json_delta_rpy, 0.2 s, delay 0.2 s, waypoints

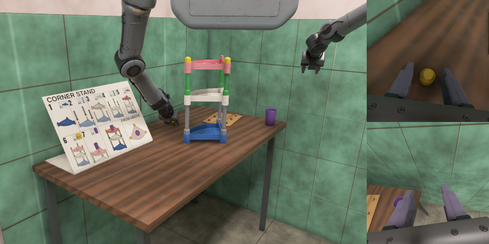R 563 -432 1039, 76 -20 -61, -26 -97 0, 48. L 629 222 741, 77 -14 -62, -19 -98 0, 50. Base. Camera -915 75 1245, 95 6 -31, 6 -100 1

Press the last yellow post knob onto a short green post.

{"right": {"position": {"x": 0.1, "y": 0.3, "z": 0.2}, "rotation": {"roll": 0.0, "pitch": 0.0, "yaw": 0.2}}, "left": {"position": {"x": -0.1, "y": 0.2, "z": 0.3}, "rotation": {"roll": -0.4, "pitch": 0.0, "yaw": 0.1}, "grip": 0.10}, "base": {"forward": -0.3, "left": -0.4, "turn_left": 0.0}}
